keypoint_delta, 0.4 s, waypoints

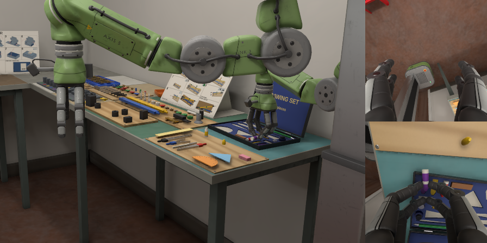R 289 454 1515, 0 100 0, -66 0 75, 7, tips 18 -12 146, 18 11 146, -18 6 145, -18 -8 145. L -243 278 981, 0 100 0, -18 0 98, 126, tips 18 74 147, 18 -74 147, -18 -74 147, -18 74 147. Base. Camera 495, 1 26 96, 100 -3 0

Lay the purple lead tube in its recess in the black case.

R512506502493500504507500496t500505498i500494498m500498499r500502499 L500500500501500500499500500 B500500500
